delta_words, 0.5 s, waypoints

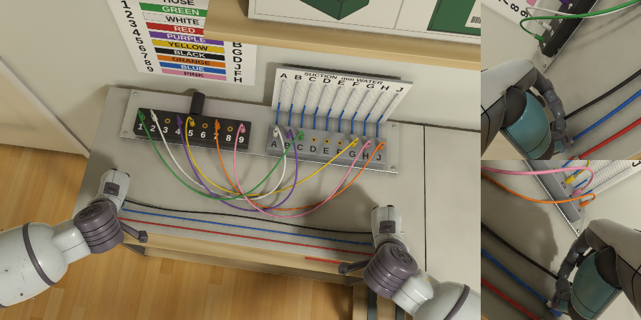R 372 1066 190, 38 92 -2, 11 -2 99, 0, tips 25 48 134, 28 65 136, 9 56 77. L -350 1065 290, -37 93 5, -12 1 -99, 0, tips 25 -48 134, 29 -65 136, 9 -56 77. Base. Camera 1094, -1 94 35, 100 1 0

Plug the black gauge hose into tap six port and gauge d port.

R up 6 tipaway 0t501511494i502490493m500501501 L right 1 up 7 tipaway 0t500489494i501510495m500500500
